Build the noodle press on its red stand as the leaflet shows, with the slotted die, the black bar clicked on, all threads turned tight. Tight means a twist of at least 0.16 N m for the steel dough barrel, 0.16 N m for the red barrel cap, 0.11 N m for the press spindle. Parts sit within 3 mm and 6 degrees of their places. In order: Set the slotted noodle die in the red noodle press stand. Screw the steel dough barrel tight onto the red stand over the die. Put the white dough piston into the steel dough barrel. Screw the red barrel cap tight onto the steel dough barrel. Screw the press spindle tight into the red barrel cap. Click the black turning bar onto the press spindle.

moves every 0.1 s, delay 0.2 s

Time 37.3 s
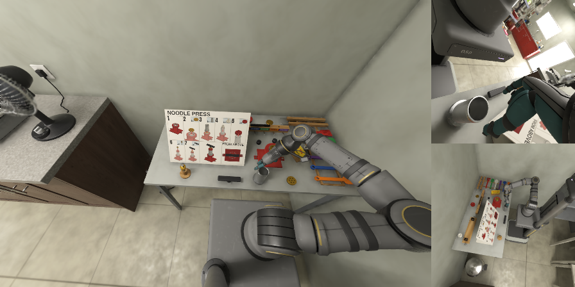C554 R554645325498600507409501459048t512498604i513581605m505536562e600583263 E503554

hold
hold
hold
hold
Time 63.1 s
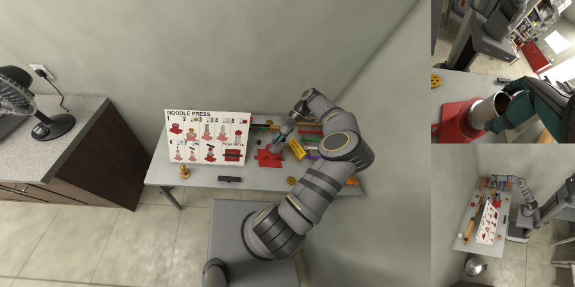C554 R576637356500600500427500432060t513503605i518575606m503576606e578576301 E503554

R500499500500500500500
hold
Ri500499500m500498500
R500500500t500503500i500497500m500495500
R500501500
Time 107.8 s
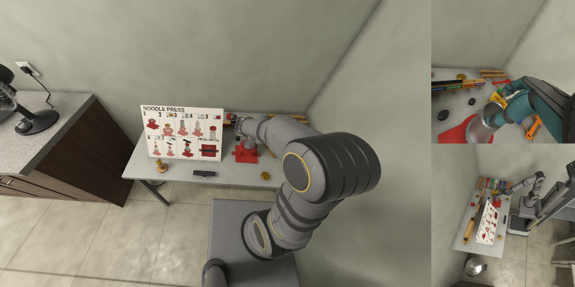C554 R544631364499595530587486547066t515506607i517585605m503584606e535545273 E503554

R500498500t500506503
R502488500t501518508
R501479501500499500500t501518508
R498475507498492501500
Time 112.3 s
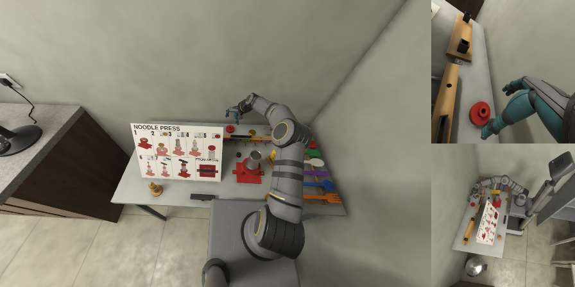C554 R522654408500600500431500573078t513494605i517585605m503584606e554582318 E503554

hold
R500510502t500501500i500499500m500499500
R499521504t500502500i500498500m500501499
R497532506t500513503i500491502m500496500
R497536507t500501500i500499500m500499500
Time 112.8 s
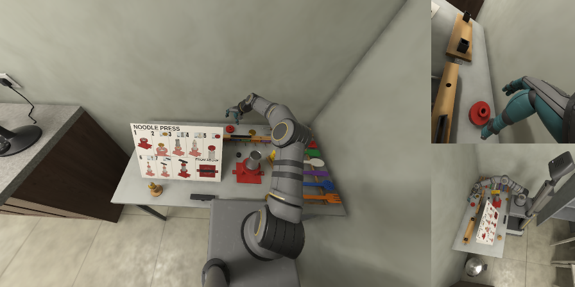C554 R522657408500600500431500573077t513494604i517584605m503584606e554585319 E503554

R497534506t500505501i500497500m500497500
R499528504t501523501i500485501m500492500
R500522502t500499499i500500499m500499500
R500519501t500508500i500494500m500495500
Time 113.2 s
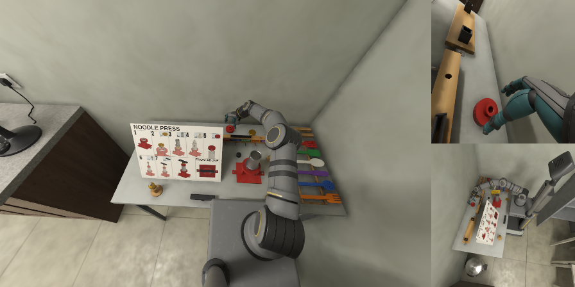C554 R521669411500600500431500573067t513501606i517579606m503581605e552594322 E503554

R500518500500499500500t500485497i500509498m500503499
R500516500t500491498m500502500
R501511499t500490498
hold
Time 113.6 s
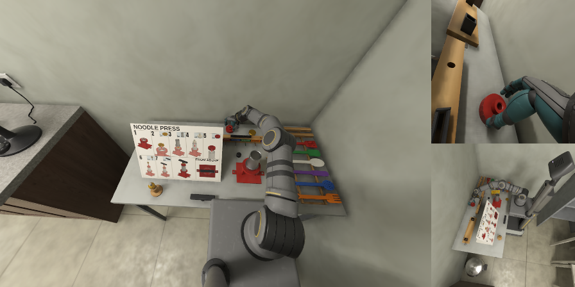C554 R521677411500600500431500572061t513504606i517576606m503578605e552600323 E503554

Rt500499500
R500500500
hold
hold
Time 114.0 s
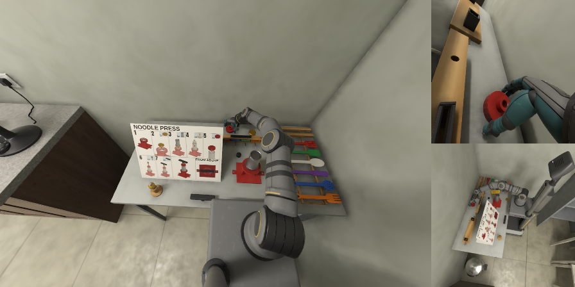C554 R521679411500600500431500572070t513498605i517581605m503580605e552601323 E503554

Rt500502500i500496500m500498500
Rt500504500i500494500m500495500
Ri500494500
Rt500504500i500494500m500495500
Rt500503500i500494501m500495500
Rt500503500i500494501m500495500
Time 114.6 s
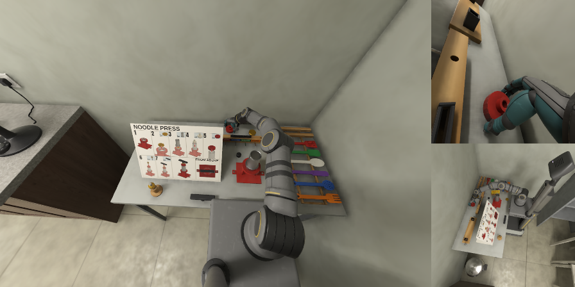C554 R521679411500600500431500572061t513502605i517575605m503576605e552601323 E503554

Rt500503500i500495500m500495500
Rt500499500i500501500m500495500
Rm500498500
Rt500507500i500497499
Rt501516499i500491499m500497499
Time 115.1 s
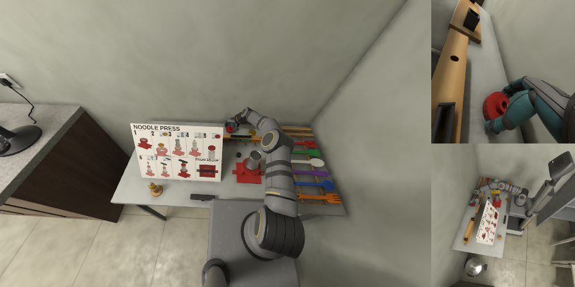C554 R521679411500600500431500572054t513503605i517570605m503570606e552601323 E503554

Rt501522499i500488499m500494499
R500498500
R500492499t500520498i500487498m500491498
R501484499
R502477498
R501473497
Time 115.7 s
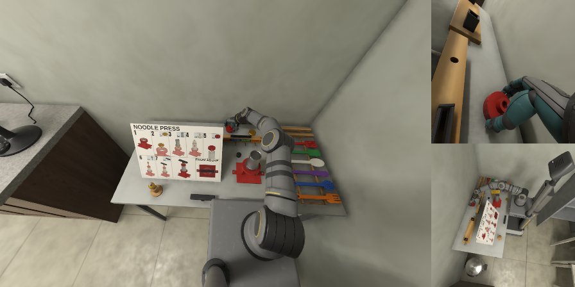C554 R521677411500600500431500572052t513505605i518569605m503570605e552599323 E503554

R501469495
R502467493
R503471493
R502477495t502521498i499488499
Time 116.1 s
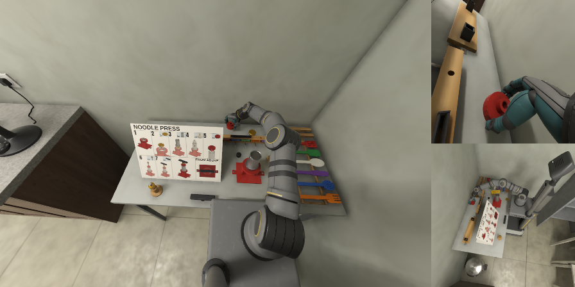C554 R521666409500600500431500572052t512505605i518569605m503569605e553590321 E503554

R501487497
R501494499
hold
hold
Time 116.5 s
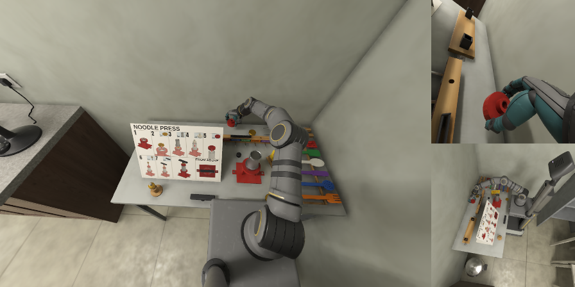C554 R522660408500600500431500572052t513505605i518569605m503569605e554585319 E503554

hold
R507492493500496500500
R516485486500492500500
R527476477500487500500
R533470471500484500500
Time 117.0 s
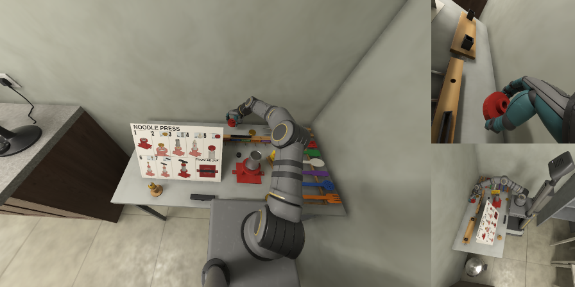C554 R524658406500600500428500569052t513505605i518569605m503569605e557583317 E503554

R536467468500482500500
R537466467500481500500
R538467466499480501500
R539469465499479501500
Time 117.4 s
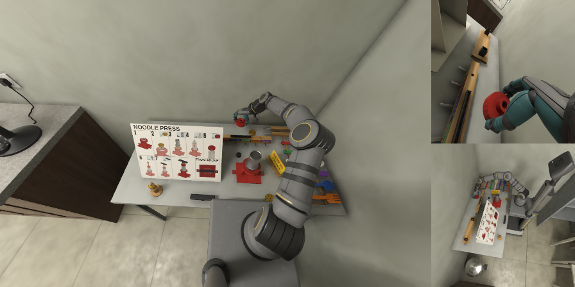C554 R537646395501600501414500552052t513505605i518569605m503569605e567576309 E503554

R540472464499479500500
R541474463500479500500
R543476461499477500500
R546478459499476500500
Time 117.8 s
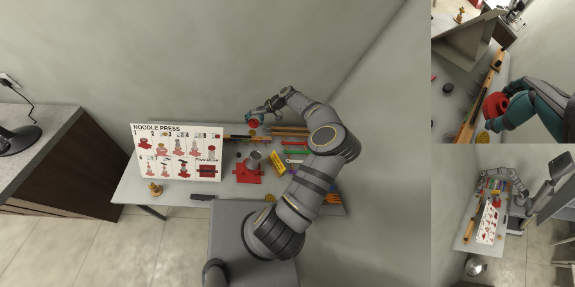C554 R552636382500600501404500527052t513505605i518569605m503569605e574572301 E503554

R548481458499475500500
R550483457499474500500
R549487457499475500500
R546489459499476500500
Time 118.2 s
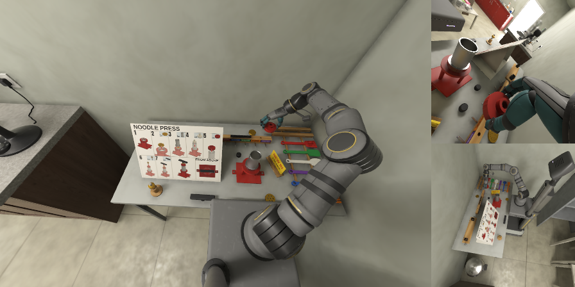C554 R569628367500600501400500496052t513505605i518569605m503569605e579570295 E503554

R537492467499480500500
R527494476499485500500t500521498m501492499
R515497487
hold
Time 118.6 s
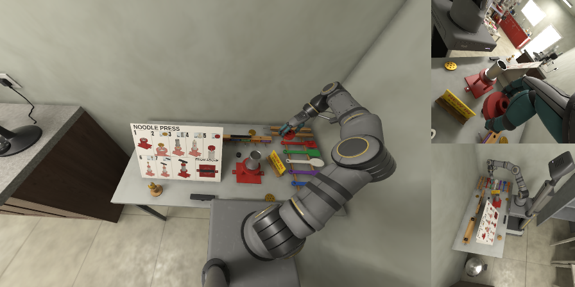C554 R583625354500600501404500470052t513505605i518569605m503569605e582571291 E503554

R501500499
hold
hold
hold
hold
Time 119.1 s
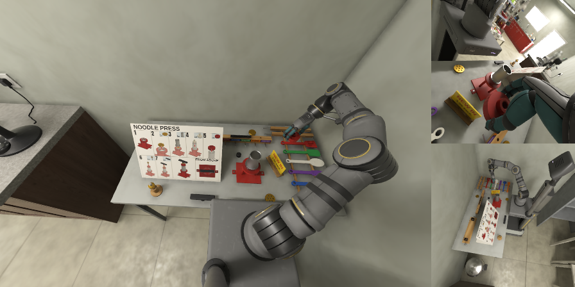C554 R585625353500600500405500468052t512505605i518569605m504570605e583571291 E503554

hold
R499499500
hold
hold
R500500501
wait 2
B498503500
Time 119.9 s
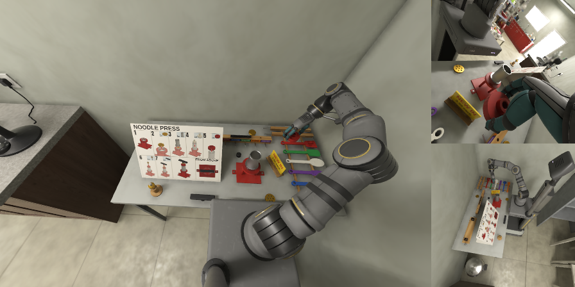C554 R585625353500600500405500468052t512505605i518569605m504570605e582571291 E503554

B493512500
B486525501
B480537501
B475545501
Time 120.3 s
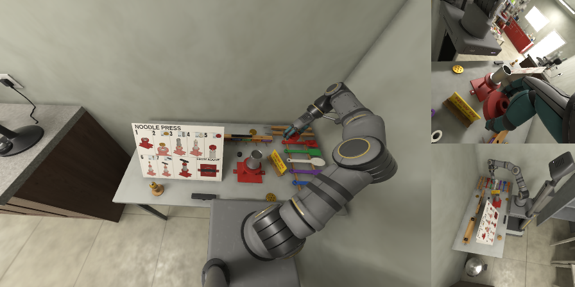C554 R584626353499600500405499468052t512505605i518569605m504570605e581571291 E503554

B472550501
B472552501
B473550501
B476544501
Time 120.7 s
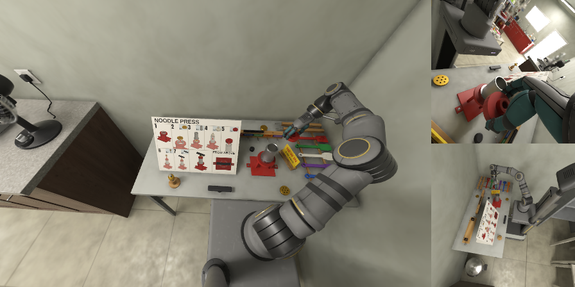C554 R585625353500600500405500468052t512505605i518569605m504570605e582571291 E503554

B481535501
B487523501
Rt502521498 B494510500
hold
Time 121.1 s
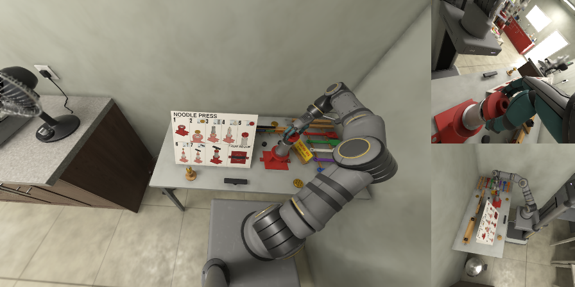C554 R585625353500600500405500468052t512505605i518569605m504570605e584571292 E503554

hold
hold
hold
hold
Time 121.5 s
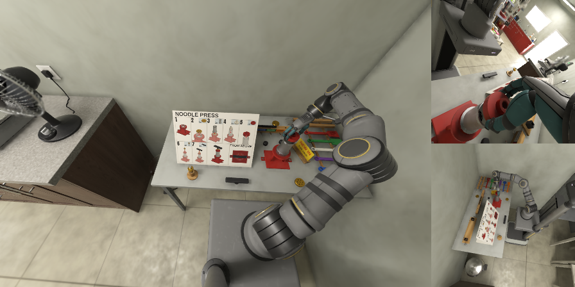C554 R585625353500600500405500468052t513505605i518569605m504570605e582571291 E503554

hold
R501505501
R501510501
R502513502
R502512501
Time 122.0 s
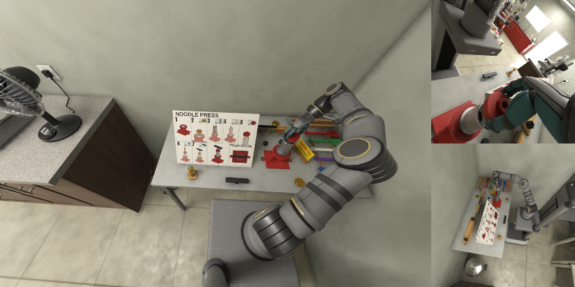C554 R585626353500600500405500468052t513505605i518569605m504570605e583572292 E503554

R501511501
R500509500
R500507500
R500506500
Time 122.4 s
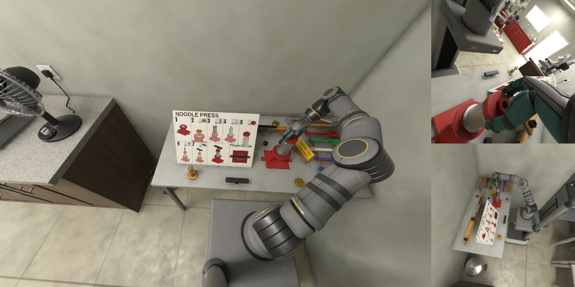C554 R585631353500600500405500468052t513505605i518569605m504570605e584573292 E503554

R500504501
R500502500
hold
hold
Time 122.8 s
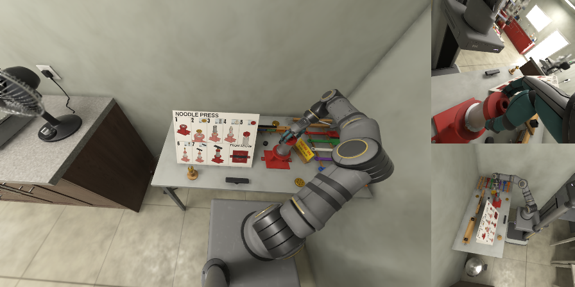C554 R586633353500600500405500468052t513505605i518569605m504569605e584573292 E503554

R500502500500505500500
R500502501500511500500
R499502501500522500500
R499502501500534500500
R499501501500547500500
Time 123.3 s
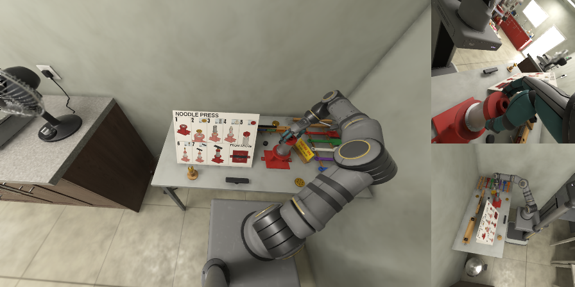C554 R585633354500600500402500481052t513505605i518569605m504569605e584572290 E503554

R499501501500558500500
R499501502500563501500
R500501502500565501500
R500501502500565501500
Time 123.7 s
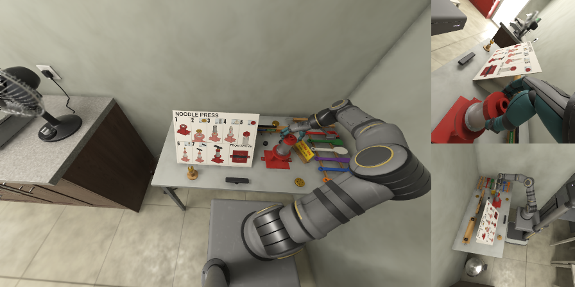C554 R585633354500600500411500546052t513505605i518569605m504569605e580560277 E503554

R500501501500566500500
R501501501500565500500
R501502501499563500500
R501502500500552500500
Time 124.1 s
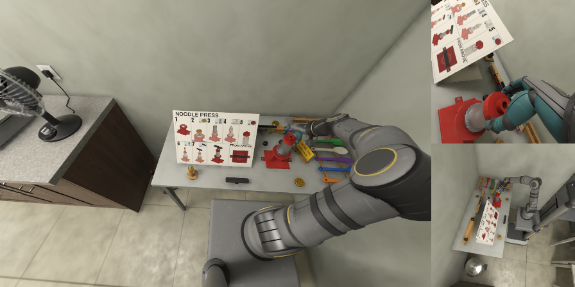C554 R585633355500600500475500597052t512505605i518569605m504569605e562548270 E503554

R501501500500539500500
R501501500500531500500
R501501500500529500500
R500501500500528500500
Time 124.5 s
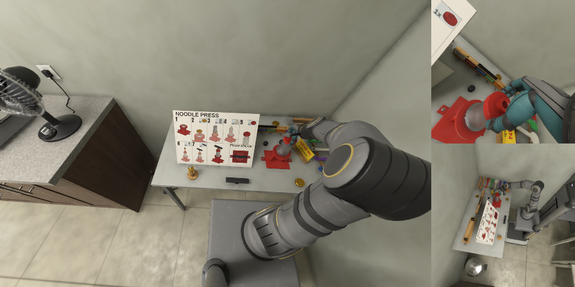C554 R586633355500600500532500595052t513505605i518569605m504570605e550545270 E503554

R500501500499528500500
R500501500499529500500
R501501500499530499500
R501501500499533499500
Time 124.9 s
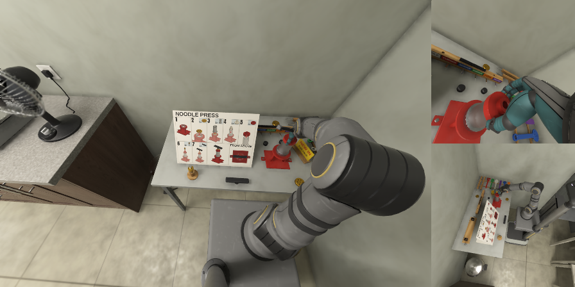C554 R586633355499600500564501577052t512506604i518570605m504570605e546544271 E503554

R502501500499543499500e498505521
R502501500499555499500
R502501499499562499500
R501501499499565499500
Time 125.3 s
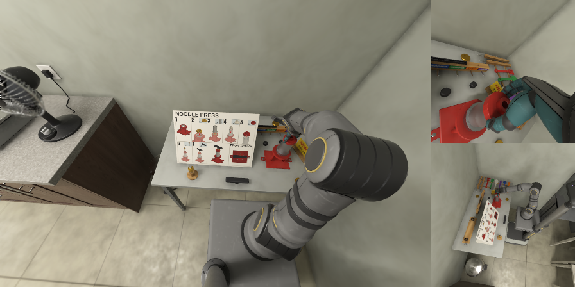C554 R586633355499600501594501534052t513506605i518570605m504570605e546546278 E503554

R501501499499565499500
R501501499499565500500
R500500498499565500500
R500501498499565500500
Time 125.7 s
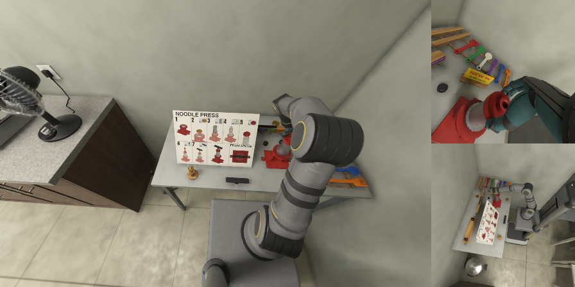C554 R587633354500600501589501454052t513505605i518569605m504570605e548553294 E503554

R500501498499565500500
R499500499499562501500e522533527
R499500499499552501500
R499500499499538501500
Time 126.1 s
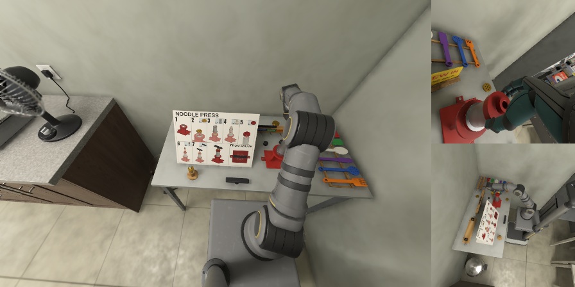C554 R587633354501600501526501403052t514505605i518569605m504570605e553565306 E503554

R499500499499522500500
hold
R500500500
hold
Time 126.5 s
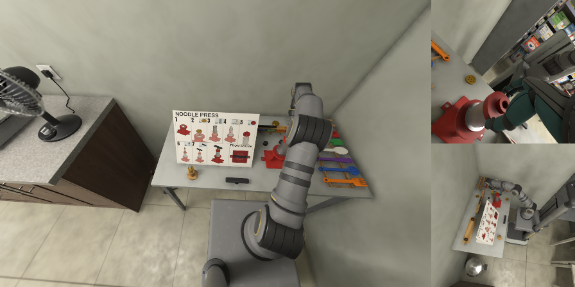C554 R586633353500600500490500400052t514505605i518569605m504570605e557570309 E503554

hold
R500500500500499501500t500514499i499491499m500494499
R500500500500498501500t500504500i500497500m500498500
R500500500500496500500t500499500i500501500m500501500
R500500500500492500500t500499500i500502500m500502500
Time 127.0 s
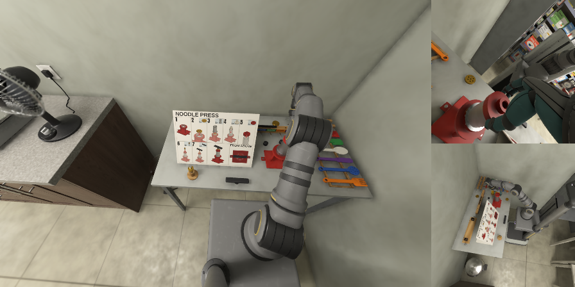C554 R586633354500600500491500400053t514504604i518570605m504570605e557570309 E503554

R500500501500483500500t500499500i500502500m500502500
R500500501500472500500t499498500i500502500m500503500
R500500501500456500500t499494500i500508500m500507500
R501500501500443500500t499495500m500507500
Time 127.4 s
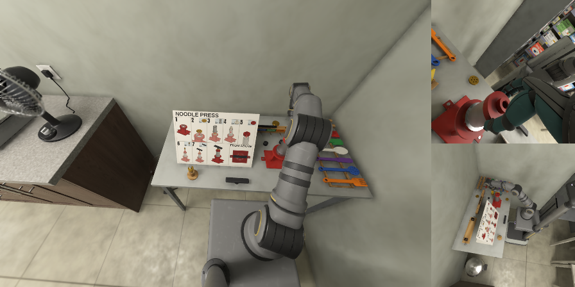C554 R586633354500600500511500401057t514502604i518572605m504572605e555568308 E503554

R501499501500435500500t499499500i500505500
R500499501500433500500
R499499501501433500500
R499499501501433500500
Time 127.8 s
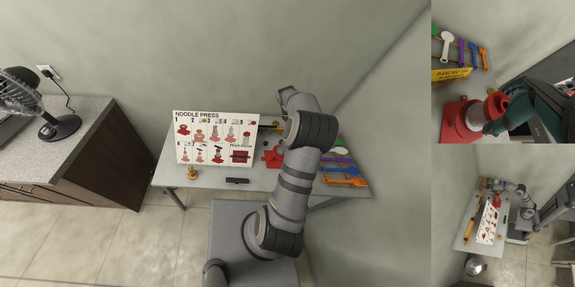C554 R587633354499600500578500438068t513499604i518579605m504579605e548556298 E503554

R499499501500433500500
R498500501500434500500
R498500500500439500500
R499500500500444500500
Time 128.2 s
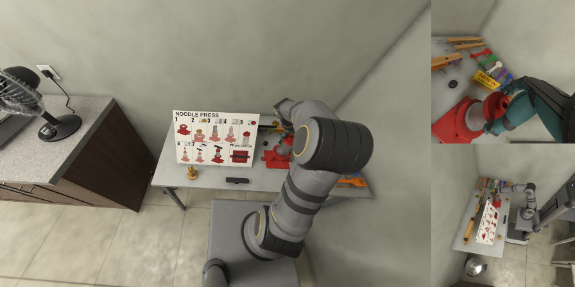C554 R586633355500600500598500519067t513499604i518579605m504579605e545547281 E503554

R499500500500452500500
R500500501501461500500
R500500501501468500500
R501500501500472500500
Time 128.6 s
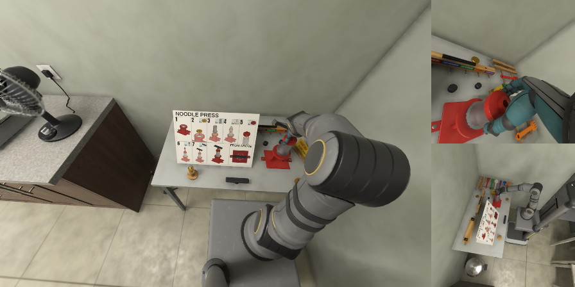C554 R585633354500600499567501574067t513499604i518579605m504579605e545544272 E503554

R501500500500472500500
R500500500500471500500e514501497
R500499501500468500500
R500499501501466500500
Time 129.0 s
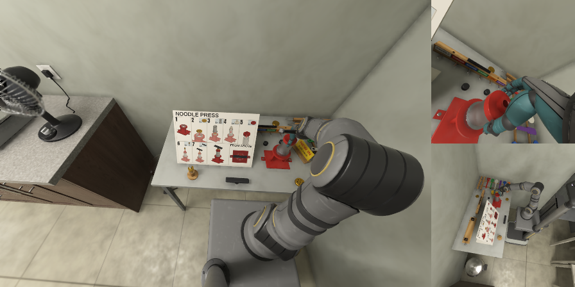C554 R585633354500600499537501593067t513499604i518579605m504579605e548544271 E503554

R500499501501465501500
R500499501501458501500
R500499500500447500500
R501500500500437500500
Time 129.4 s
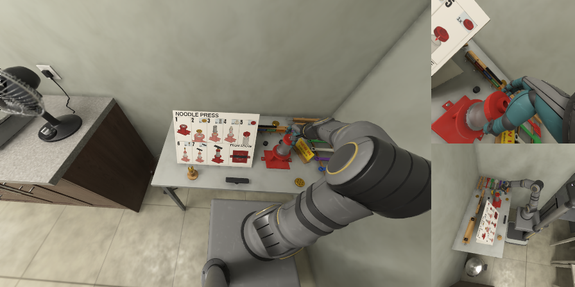C554 R585633354500600500491500600067t513499604i518579605m504579605e556546271 E503554

R502500499500433500500
R502501499500433500500
R501501498500433500500
R501501499500433500500
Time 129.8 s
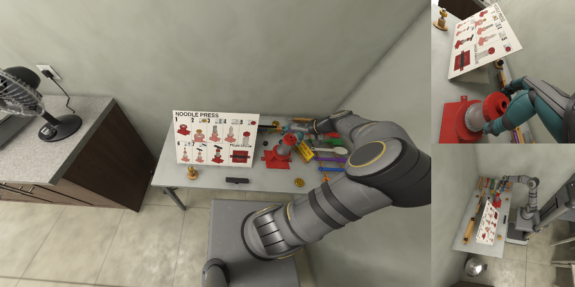C554 R585633354500600500421500561067t513499604i518579605m504579605e573556278 E503554

R501500499500434500500
R501500500499434500500
R500499500499434500500
R500499501499441500500
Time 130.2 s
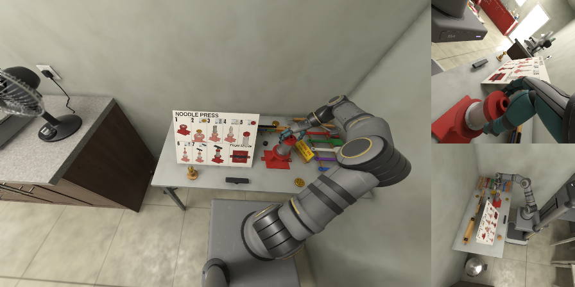C554 R586633354500600501402500479067t513499604i518579605m504579605e581570292 E503554

R500499501499453499500
R500499500500470499500e494508513
R499499500500485499500
hold
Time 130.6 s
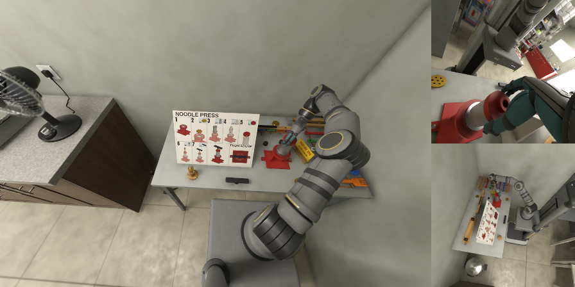C554 R586633354500600500434500425067t513499604i518579605m504579605e578577302 E503554

hold
Rt500501500i500499500
Rt500505500i500495500m500495500
R500500500500501500500
Rt500505500i500495500m500495500
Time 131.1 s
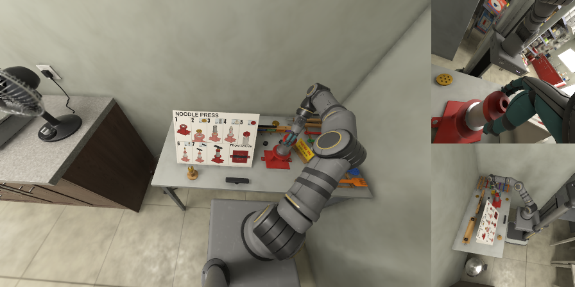C554 R586633354500600500437500422066t513500604i518579605m504579605e578577302 E503554

R500500500500502500500t500505500i500495500m500495500
Rt500505500i500495500m500495500
R500500500500502500500t499500500i500495500m500495500
R500500500500503500500t500502500i500499500m500500499
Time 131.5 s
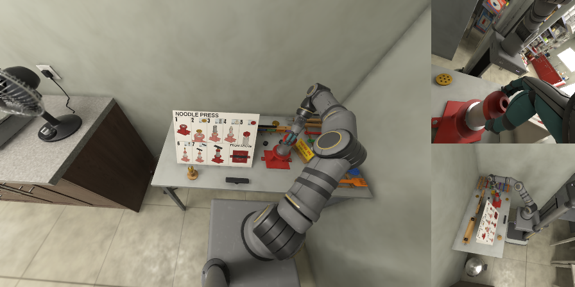C554 R586633354500600500436500423055t513504604i518573605m504573605e578577302 E503554

R500499500500507500500t500509500i499495500m500498499
R500500500500517500500t501518499i499491499m500496499
R500500500500529500500t502522498i499487499m500494499
R500500500500544500500
